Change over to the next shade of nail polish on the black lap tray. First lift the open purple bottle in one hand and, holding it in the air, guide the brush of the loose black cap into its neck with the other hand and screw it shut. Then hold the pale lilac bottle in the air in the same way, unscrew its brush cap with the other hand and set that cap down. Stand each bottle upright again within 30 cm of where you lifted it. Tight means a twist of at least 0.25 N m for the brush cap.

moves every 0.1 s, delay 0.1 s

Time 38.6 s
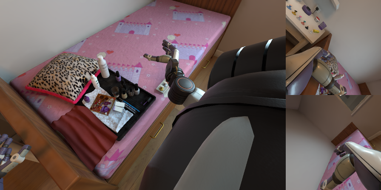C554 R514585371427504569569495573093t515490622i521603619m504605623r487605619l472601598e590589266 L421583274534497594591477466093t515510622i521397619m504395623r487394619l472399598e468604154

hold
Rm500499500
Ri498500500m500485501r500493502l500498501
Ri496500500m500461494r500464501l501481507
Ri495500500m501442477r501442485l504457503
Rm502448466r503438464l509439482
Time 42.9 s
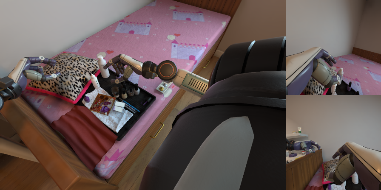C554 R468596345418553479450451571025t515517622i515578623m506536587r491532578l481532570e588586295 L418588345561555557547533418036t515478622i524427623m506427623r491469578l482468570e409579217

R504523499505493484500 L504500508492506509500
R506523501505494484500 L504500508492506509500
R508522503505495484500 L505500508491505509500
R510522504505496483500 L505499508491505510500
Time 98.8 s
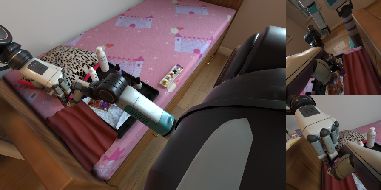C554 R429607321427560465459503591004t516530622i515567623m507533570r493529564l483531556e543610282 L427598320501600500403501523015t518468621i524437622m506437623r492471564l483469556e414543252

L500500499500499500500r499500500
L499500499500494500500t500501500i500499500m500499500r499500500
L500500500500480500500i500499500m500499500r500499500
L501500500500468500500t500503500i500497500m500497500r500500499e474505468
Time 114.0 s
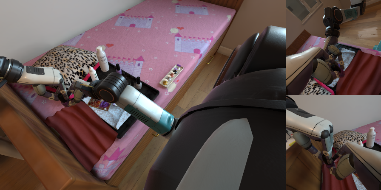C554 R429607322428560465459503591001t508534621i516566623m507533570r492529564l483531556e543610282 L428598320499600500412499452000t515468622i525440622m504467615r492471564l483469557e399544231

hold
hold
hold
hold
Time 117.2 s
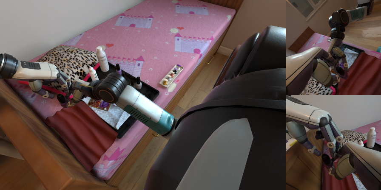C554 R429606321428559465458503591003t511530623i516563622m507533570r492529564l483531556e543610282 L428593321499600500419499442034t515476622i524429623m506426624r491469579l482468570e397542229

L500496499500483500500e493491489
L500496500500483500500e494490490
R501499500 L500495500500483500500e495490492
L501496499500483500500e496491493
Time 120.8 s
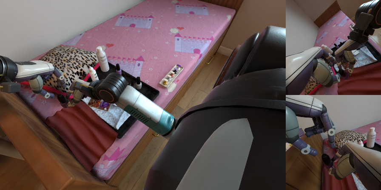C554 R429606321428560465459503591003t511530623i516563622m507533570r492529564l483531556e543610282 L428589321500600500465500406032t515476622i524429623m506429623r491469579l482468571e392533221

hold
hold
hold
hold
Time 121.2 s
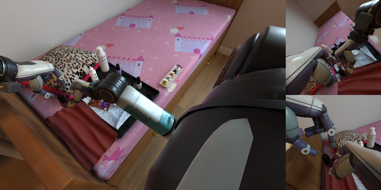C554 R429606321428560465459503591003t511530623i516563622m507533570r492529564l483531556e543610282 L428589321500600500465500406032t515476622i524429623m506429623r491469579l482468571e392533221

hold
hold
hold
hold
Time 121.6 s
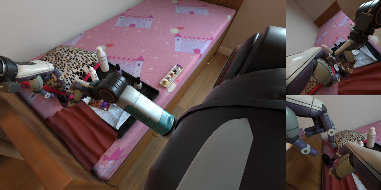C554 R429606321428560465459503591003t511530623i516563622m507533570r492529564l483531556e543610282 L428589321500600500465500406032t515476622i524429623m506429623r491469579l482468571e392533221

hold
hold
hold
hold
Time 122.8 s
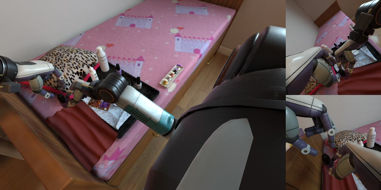C554 R429606321428560465459503591003t511530623i516563622m507533570r492529564l483531556e543610282 L428589321500600500465500406032t515476622i524429623m506429623r491469579l482468571e392533221

L504513493506500509500
L500516497503500504500
R500500500 L498517500
L500513501
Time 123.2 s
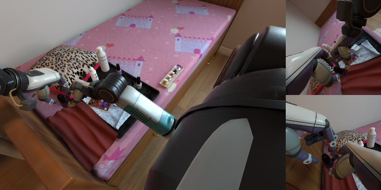C554 R429606321428560465459503591003t511530623i516563622m507533570r492529564l483531556e543610282 L428595318487599507465502406032t515476622i524429623m506429623r491469579l482468571e392534219

L500507500
L500502500
hold
hold
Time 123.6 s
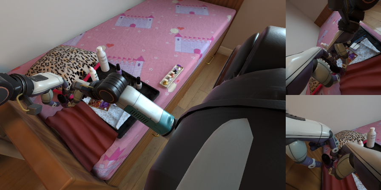C554 R429607321428560465459503591003t511530623i516563622m507533570r492529564l483531556e543610282 L428598319487599507465502406032t515476622i524429623m506429623r491469579l482468571e392537219

hold
hold
L500499499
R500499500
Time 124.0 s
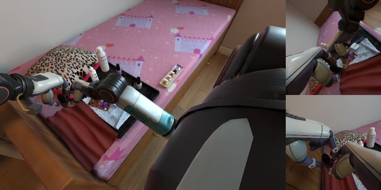C554 R429607321427560465459503591003t511530623i516563622m507533570r492529564l483531556e543610282 L428598319487599507465502406032t515476622i524429623m506429623r491469579l482468571e392537219

hold
hold
hold
Lt500497500i500504500m500504500
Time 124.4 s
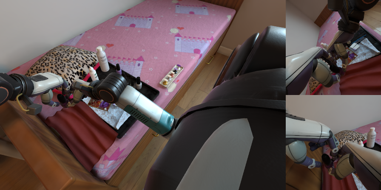C554 R429606321428560465459503591003t511530623i516563622m507533570r492529564l483531556e543610282 L428598318487599507465502406032t515476622i524429623m506429623r491469579l482468571e392537219

Lt500495500i500505500m500505500
Li500506500m500505500
Lt500496500i500506500m500505500
Lt500496500i500506499m500505500
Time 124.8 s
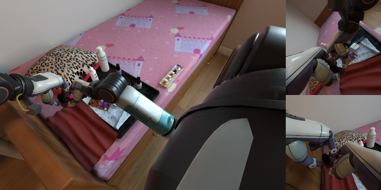C554 R429606321428560465459503591003t511530623i516563622m507533570r492529564l483531556e543610282 L428598318487599507465502406024t515472622i524434623m506433623r491469579l482468571e392537219

L500499499t500496500i500505499m500505500
R501499499 Lt500501500i500504499m500500499
Lt500493498i499502500m500503499r500500498l501500499
R500500500 L500500500t501485495i499505499m500507497r500501496l501501497
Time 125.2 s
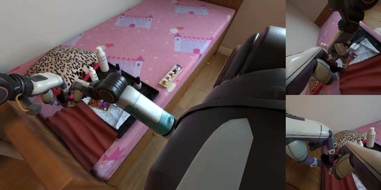C554 R429606321427560465459502591003t511530623i516563622m507533570r492529564l483531556e543610282 L428598318487599507465502406019t515471622i524438623m506436623r491469579l482468571e392536219

R499500500 L500500500l502501496
Lt501487496i499506499r500501496l502501496
Li498507498m499509497r500501496l502500496
Lr500501496l502500496
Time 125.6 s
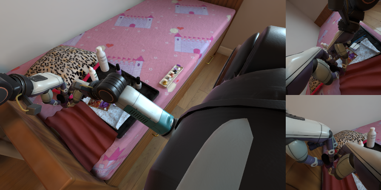C554 R429607321428560465458503591003t511530623i516563622m507533570r492529564l483531556e543610282 L428598318487599507465502406016t515469622i524438623m507436623r492470575l483469567e392537219

R502499500 Lr500501496l501501496
Lm500508497r500501496l501501496
hold
L500499500t501487495r500501496l500500498
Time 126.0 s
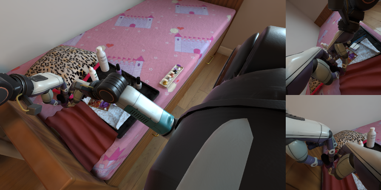C554 R429607321428560465458503591003t511530623i516563622m507533570r492529564l483531556e543610282 L428598318487599507465502406016t515469622i523439622m506437623r492471571l484470561e392537219

R500499500
Lr500501496l500499498
hold
Lr500500496
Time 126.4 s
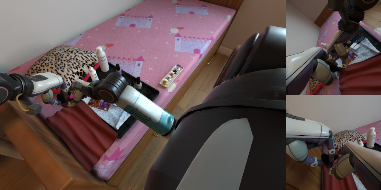C554 R429606321428560465459503591003t511530623i516563622m507533570r492529564l483531556e543610282 L428598318487599507465502406016t515469622i523439622m506437623r492472568l483470559e392537219

R500500500t503515496i502488497
Rt500499500i500499500r500500501l500500501
Ri500501500r500500501l500500501
Rr500500499l501500500
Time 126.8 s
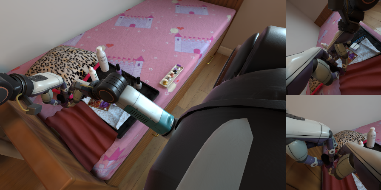C554 R429606321428560465459503591004t511529623i516564623m507533570r492529564l483531557e543610282 L428598318487599507465502406016t515469622i523439622m506437623r492472566l483469557e392537219

Rt500500499r500500499l500500499
Ri499501500
Rt500496499i499505500m500500501r500500501l500500501
Rt503493499i499509500m500502505r500500505l500499505
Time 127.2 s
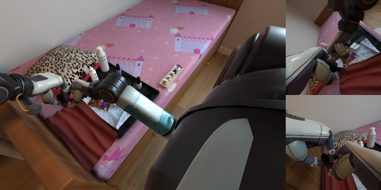C554 R429607321428560465459503591007t511527623i516565623m507533570r492529564l483531556e543610282 L428598318487599507465502406016t515469622i523439622m506437623r492472566l483469557e392537219

Rt503492499i499509500m500502508r499501510l500500509
Rt503496500i500505500m500502512l500501510
Rt502500500m500501507r499501506
Rr500501503
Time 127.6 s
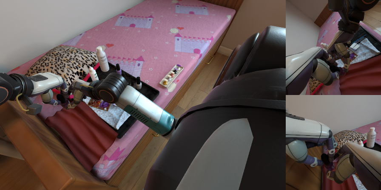C554 R429607321428560465459503591019t514520622i515574623m507534578r492530573l482531564e543610282 L428598318487599507465502406016t515469622i523439622m506437623r492472566l483469557e392537219

Rm499501503r500501503l500501502
Rl500501502
Rm500501503l500501502
Rm500501503l500500503 Li500506499r500499497
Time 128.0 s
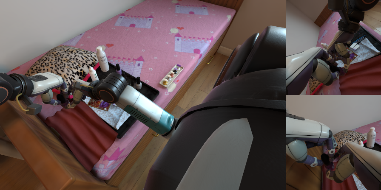C554 R429607321428560465459503591018t515521622i515574623m506535583r491531577l482532568e543610282 L428598318487599507465502406016t515469622i523439622m506437623r492472566l483469557e392537219

Rl500500502
hold
Rm500500501l500500501 L500499500499500499500
Rm500500501 L500499502498500496500
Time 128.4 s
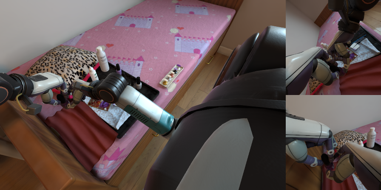C554 R429607321428560465459503591019t515521622i515574623m506536586r491531578l482532570e543610282 L428598318487599507465502406016t515469621i524439623m506437623r492471564l483469557e392537219

L500498503497500495500e501496505
L500499504497500495500
L501498504497500494500
L501498504497500494500
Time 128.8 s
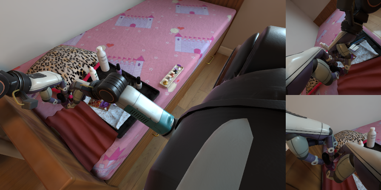C554 R429606321428560465459503591019t515521622i515574623m506536587r491531578l482532570e543610282 L428598319493600503465500406016t515469621i524439623m506437623r492471564l483469557e393535221

L500499503498500496500
hold
hold
L500499499
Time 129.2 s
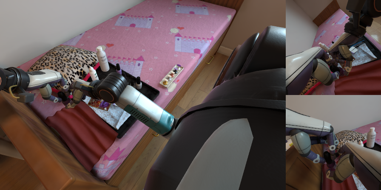C554 R429606321427560465459503591019t515521622i515574623m506536587r491531578l482532570e543610282 L428598321500600500465500406016t515469621i524439623m506437623r492471564l483469557e393536222

hold
hold
hold
hold
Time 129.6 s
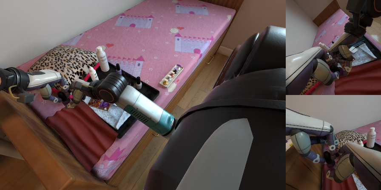C554 R429606321428560465459503591019t515521622i515574623m506536587r491531578l482532570e543610282 L428598320500600500465500406016t515469621i524439623m506437623r492471564l483469557e393536222

hold
hold
hold
hold
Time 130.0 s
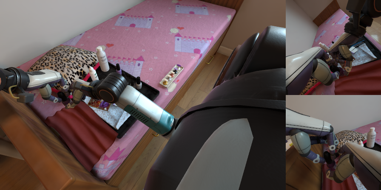C554 R429606321428560465459503591019t515521622i515574623m506536587r491531578l482532570e543610282 L428598320499600500465500406016t515469621i524439623m506437623r492471564l483469557e393536222

hold
hold
hold
hold
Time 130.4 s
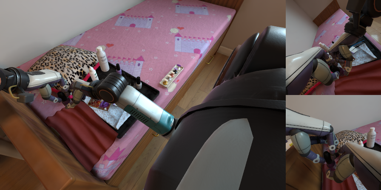C554 R429606321428560465459503591019t515521622i515574623m506536587r491531578l482532570e543610282 L428598320499600500465500406016t515469621i524439623m506437623r492471564l483469557e393536222

hold
hold
hold
hold
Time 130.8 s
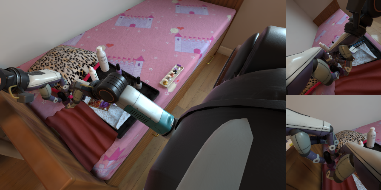C554 R429606321428560465459503591019t515521622i515574623m506536587r491531578l482532570e543610282 L428598320499600500465500406016t515469621i524439623m506437623r492471564l483469557e393536222

hold
hold
R501499499
hold
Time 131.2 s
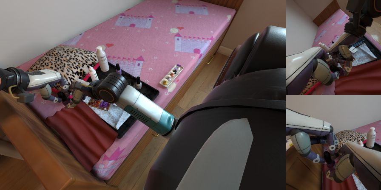C554 R429606321428560465459503591019t515521622i515574623m506536587r491531578l482532570e543610282 L428598320499600500465500406016t515469621i524439623m506437623r492471564l483469557e393536222

hold
hold
hold
hold
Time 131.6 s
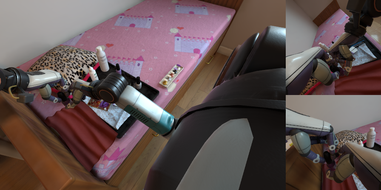C554 R429606321428560465459503591019t515521622i515574623m506536587r491531578l482532570e543610282 L428598320499600500465500406016t515469621i524439623m506437623r492471564l483469557e393536222

hold
L500499500
hold
hold
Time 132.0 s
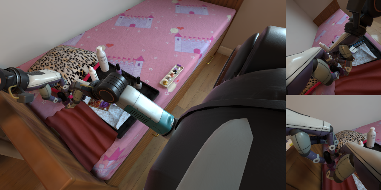C554 R429606321428560465459503591019t515521622i515574623m506536587r491531578l482532570e543610282 L428598320499600500466500406016t515469621i524439623m506437623r492471564l483469557e393536222

hold
Lt502487496m500509497
hold
hold
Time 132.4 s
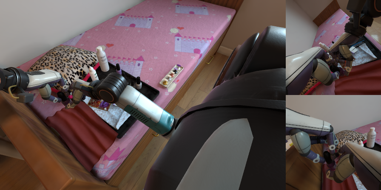C554 R429606321428560465458503591019t515521622i515574623m506536587r491531578l482532570e543610282 L428598320499600500466500406016t515469622i524439623m506437623r492471564l483469557e393536222

hold
hold
hold
hold
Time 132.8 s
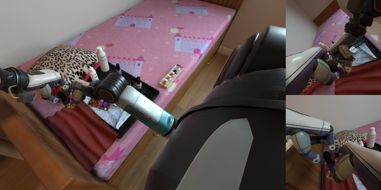C554 R429606321428560465458503591019t515521622i515574623m506536587r491531578l482532570e543610282 L428598320499600500466500406016t515469622i524440622m507437623r492471564l483469557e393536222

hold
hold
hold
hold
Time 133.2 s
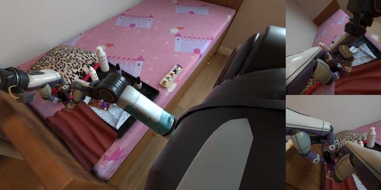C554 R429606321428560465459503591019t515521622i515574623m506536587r491531578l482532570e543610282 L428598320499600500465500406016t515469622i524440622m507437623r492471564l483469557e393536222

hold
hold
hold
hold
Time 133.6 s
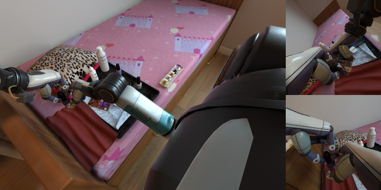C554 R429606321428560465459503591019t515521622i515574623m506536587r491531578l482532570e543610282 L428598320499600500465500406016t515469622i524440622m507437623r492471564l483469557e393536222

hold
hold
hold
hold
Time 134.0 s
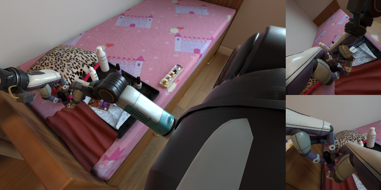C554 R429606321428560465459503591019t515521622i515574623m506536587r491531578l482532570e543610282 L428598320499600500466500406016t515469622i524440622m507437623r492471564l483469557e393536222

hold
hold
hold
hold
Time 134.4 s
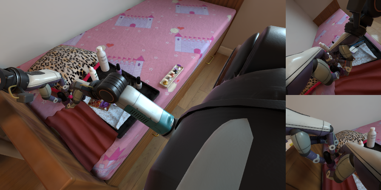C554 R429606321428560465458503591019t515521622i515574623m506536587r491531578l482532570e543610282 L428598320499600500466500406016t515469622i524440622m507437623r492471564l483469557e393536222

hold
hold
hold
hold
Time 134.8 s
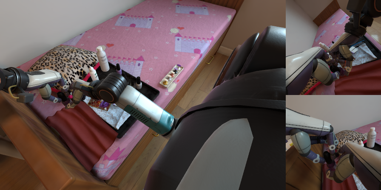C554 R429606321428560465459503591019t515521622i515574623m506536587r491531578l482532570e543610282 L428597320499600500466500406016t515469622i524440622m507437623r492471564l483469557e393536222

hold
hold
hold
R500499499t500501500i500499500
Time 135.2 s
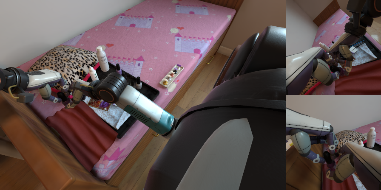C554 R429606321428560465458503591019t515521622i515574623m506536587r491531578l482532570e543610282 L428598320499600500466500406016t515469622i524440622m507437623r492471564l483469557e393536222

R499499498t500504500i500495500
Rt500505500
Ri500494500
Rt500504500i500493499
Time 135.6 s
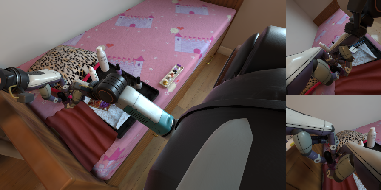C554 R429606321428560465459503591014t515524622i515570623m506536587r491531578l482532570e543610282 L428598320499600500465500406016t515469622i524440622m507437623r492471564l483469557e393536222

Rt500504500
Rt500499500i500499500
Rt500508498i501491499m500500499r500500498l501500499
Rt502516494i503482496m500498496r500499496l501499496
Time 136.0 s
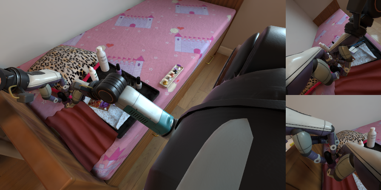C554 R429606321428560465459503591010t515526622i515567623m506536587r491531578l482532570e543610282 L428598320500600500465500406016t516469622i524440622m507437623r492471564l483469557e393536222

Rt502523492i504476494l502499496
Rm500498496r500499496l502499496
Rt502522492i503476493m500498496r500499496l502500496
R501499499m500498496r500499496l501499496
